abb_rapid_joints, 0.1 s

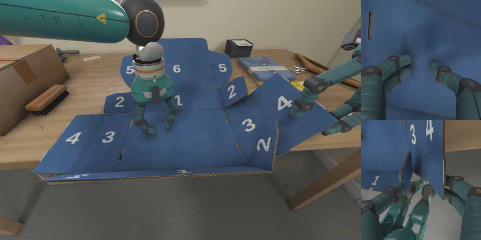R joints 42 73 -38 117 -89 73 -43, 377 -232 876, -1 38 -92, -2 -92 -38, 51, tips 0 -34 145, 12 34 147, -12 35 147. L joints 72 32 -73 83 -110 79 -6, 467 58 770, 1 -1 -100, 31 -95 1, 26, tips 0 22 146, 12 -21 146, -12 -21 146. Torso joints 478. Base. Head 0 42. Camera 191 -1 1038, 74 0 -67, 0 -100 0
T_ROB_R: MoveAbsJ [41.6,72.8,-38.0,117.2,-88.7,73.4,-42.7], vmax, fine, tool0;
T_ROB_R: g_MoveTo 50.8;
T_ROB_R: Set_thumb [0.0,-33.7,145.2];
T_ROB_R: Set_index [11.5,33.6,146.8];
T_ROB_R: Set_middle [-11.5,34.8,146.9];
T_ROB_L: MoveAbsJ [72.4,31.8,-73.3,83.2,-109.9,79.1,-6.1], vmax, fine, tool0;
T_ROB_L: g_MoveTo 25.8;
T_ROB_L: Set_thumb [0.0,21.9,145.9];
T_ROB_L: Set_index [11.5,-21.1,146.5];
T_ROB_L: Set_middle [-11.5,-20.9,146.5];
Set_torso [477.7];
Set_base [0.0,0.0,0.0];
Set_head [0.0,42.0];

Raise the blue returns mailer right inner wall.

T_ROB_R: MoveAbsJ [52.3,66.2,-42.1,121.1,-93.3,81.9,-31.2], vmax, fine, tool0;
T_ROB_R: g_MoveTo 49.6;
T_ROB_R: Set_thumb [0.0,-34.4,145.3];
T_ROB_R: Set_index [11.5,33.2,147.2];
T_ROB_R: Set_middle [-11.5,33.4,146.7];
T_ROB_L: MoveAbsJ [71.9,31.8,-73.7,83.0,-110.2,78.9,-6.0], vmax, fine, tool0;
T_ROB_L: g_MoveTo 33.0;
T_ROB_L: Set_thumb [0.0,22.3,145.5];
T_ROB_L: Set_index [11.5,-28.6,148.6];
T_ROB_L: Set_middle [-11.5,-27.8,148.6];
